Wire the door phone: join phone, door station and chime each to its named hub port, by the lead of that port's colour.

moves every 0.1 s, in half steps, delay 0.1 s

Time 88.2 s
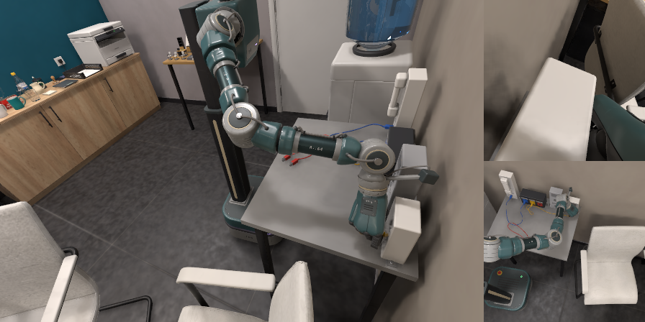C540 R562649335534594507445526421000t512537604i519556608m507545562r490543556l478542551e485584387

hold
R502498504t506516490i504482488
Rt502506497i501493497
R502498504500500500500t500499500i500500501
R499498504i500501500
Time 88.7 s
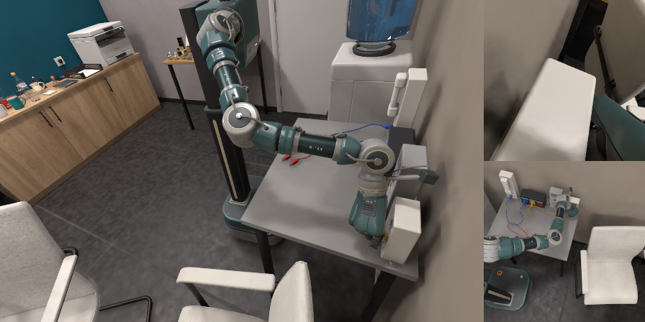C540 R562649335534594508445526421000t512537605i518557609m507545562r490543556l478542551e485584387

R494494505t501498500i500501499
R487486508t501497500i500501499
R480472511t501494500i500505499m500499502r500499501l500499501
R479462512500498500500t502497501i500504499m500499504r500499502
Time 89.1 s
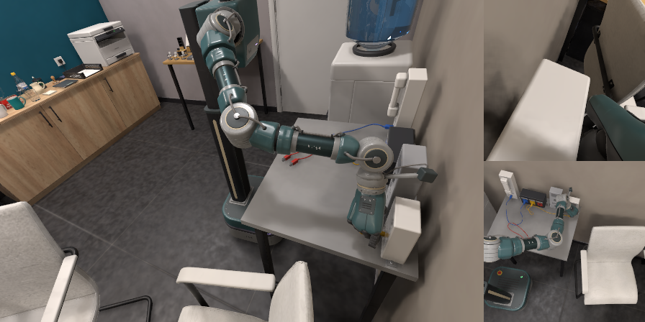C540 R561647335533594508445526421004t512534605i518560609m507545562r490543556l478542551e483584387

R486466510498482499500t503494501i499507499m500498507r500498506l501497503
R491476509497464498500t503496501i499504500m500499507l500499504
R493480510495452497500m500500506l501499503
R492480514495446494500t502499501m500500504r500500502
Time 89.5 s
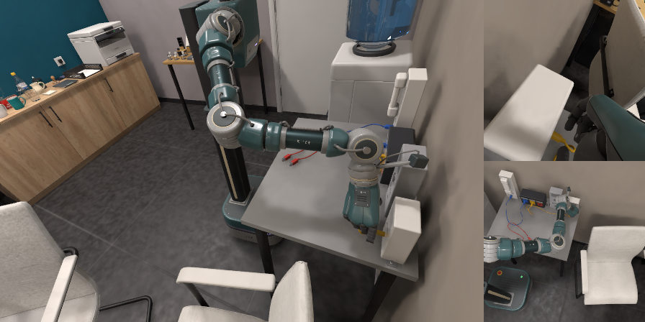C540 R558641337533594512459525412013t516527606i517567608m507543570r490541562l478540555e476580384

R492482519495444494500r500500502l501500502
R491484523497444493500m500500502r500500502l500500502e450466487
R491484528497446493500r500500502
R488486531497446493500r500500502l500500502
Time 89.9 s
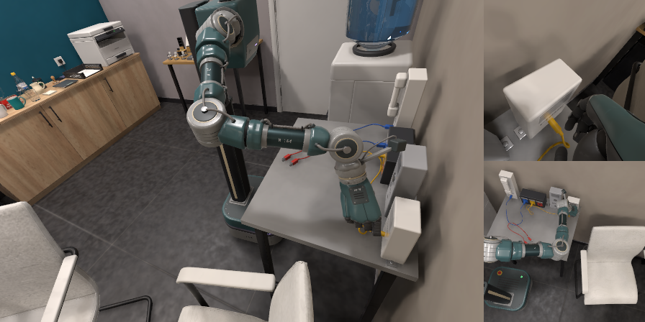C540 R557638341530593522498523403014t517527607i517567608m507543574r490541564l478539557e465575382

R489486536497446493500
R488488538499446492500
R489490541500446493500l501500501
R487490542500446493500
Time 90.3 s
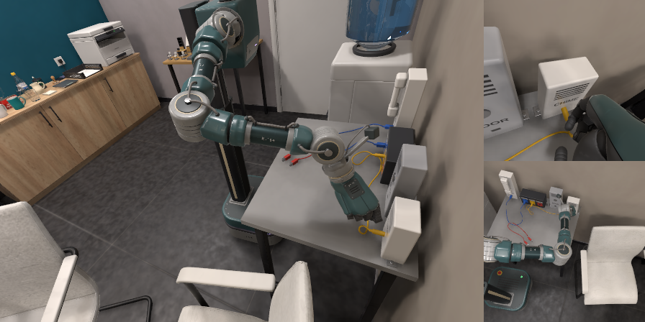C540 R554636349524592531537521409014t517527607i517567608m507543574r490541566l478539559e456568380

R490492539500454493500
R491494530501464496500
R496496519501480496500
R497498508
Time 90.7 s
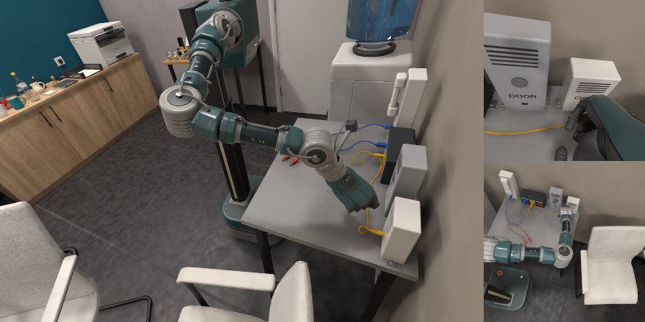C540 R552634356517591537563519425014t517527607i517567608m507543574r490541566l479539559e452563380

hold
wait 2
Rt501498504i499504506
Rt501488513i498516515
Rt501475517i498529516
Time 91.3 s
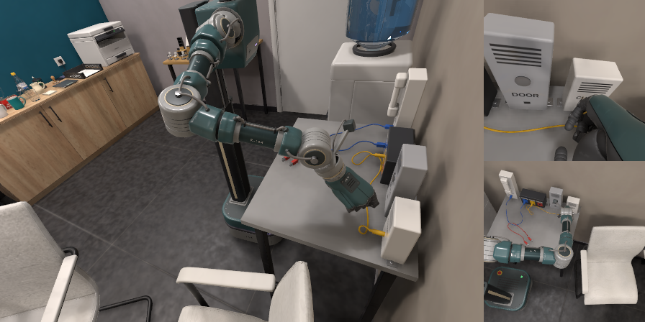C540 R552634356517591537564518425015t517526608i517568610m507543574r490541566l479539559e451563380

Rt498469511i499531507
Rt499474503
Rt497486499i500508498
hold
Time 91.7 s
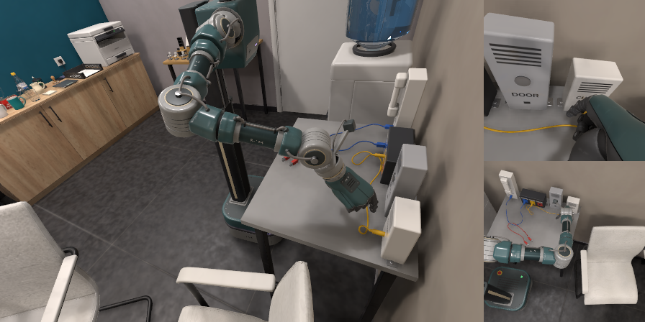C540 R552634356517591537564518425065t517493624i515603624m507543574r490541566l479539559e451563380

hold
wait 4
R499496516500484500500t500504501i500488502
R497496529501466498500t500510501i500482502
R491494545502452494500t500512501i500483501
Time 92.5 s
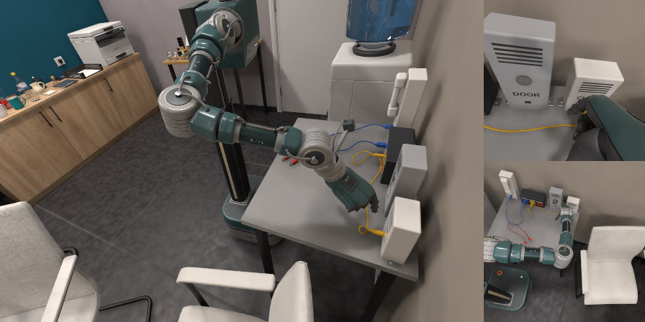C540 R552634357516591538567519428069t515489623i515602624m507543574r490541566l479539559e451563380

R486496556503444492500t500513500i500487500
R484494562503440492500t500512500i500487500
R484496565505438493500t500512500i500488500
R486498566506438495500t500512500i500488500
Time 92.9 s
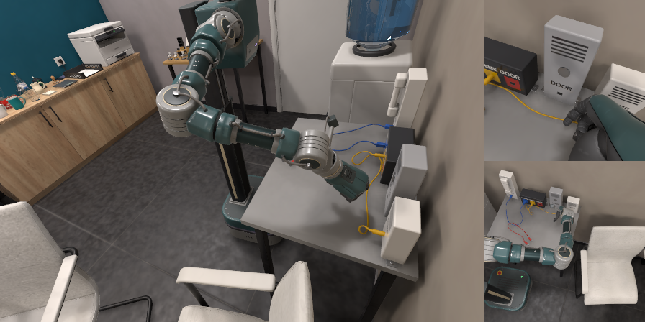C540 R549634367504590543589516458042t515505624i515580625m507543574r490541566l479539559e450563380

R485500567506438495500t500511500i500495500
R483500566506438495500t500510500i500495500
R483502566506438495500t500510500i500496500
R484504565507438497500t500503499i501494499
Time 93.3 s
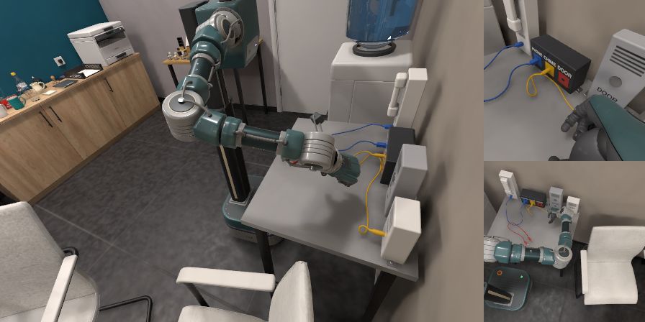C540 R546634381487588545599514502023t515519624i515570625m507543574r490541566l479539559e453568381

R484504565507438497500t501517495i503479494m500500497r500500498l500500498e538532505
R484504565508438499500t500503500i500500501m499500500r500499500l500500501
R484504565507438500500t501508499i501495499m500500499r500500499l500499500
R485506563507438500500t499495502i498510502m500500502r500500501l500500501
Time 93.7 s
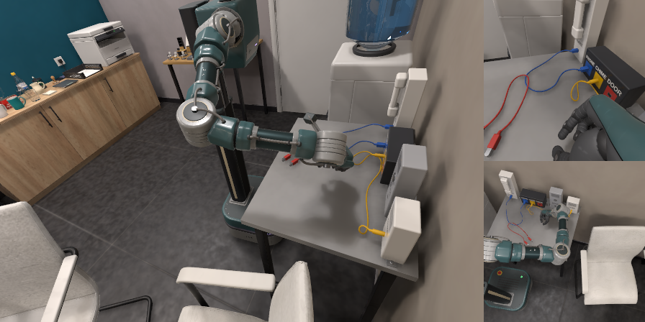C540 R542635394469586540588511546003t516532622i516557623m506543573r490540565l479539558e460575382

R485506560506438502500i499507501m500500501
R486508559508440503500
R484508557507440505500
R485510553507440505500
